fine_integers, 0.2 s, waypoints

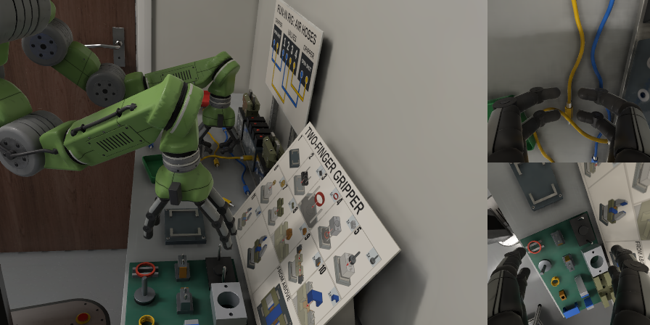R 357 -380 136, 15 4 -99, 85 -52 10, 126, tips 18 -74 147, 18 74 147, -18 74 147, -18 -74 147. L 557 103 25, 0 1 -100, 98 -19 0, 22, tips 19 19 131, 18 -19 131, -18 -19 131, -18 19 131. Base. Camera 185 -992 642, 34 80 -49, 94 -34 10
35725,-38008,13636,26956,15228,2284,12610,1844,-7382,14668,1842,7363,14674,-1842,7363,14674,-1842,-7364,14674,55665,10253,2524,-24240,-19913,-45,2234,1850,1910,13081,1842,-1924,13075,-1842,-1925,13079,-1842,1924,13083,0,0,0

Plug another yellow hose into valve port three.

35732,-37956,13652,26952,15226,2272,12610,1844,-7381,14668,1842,7362,14674,-1842,7362,14674,-1842,-7362,14674,55855,11273,951,-24305,-19834,-59,2202,1849,1905,13082,1842,-1929,13100,-1842,-1976,13098,-1842,1973,13102,6,-5,-1
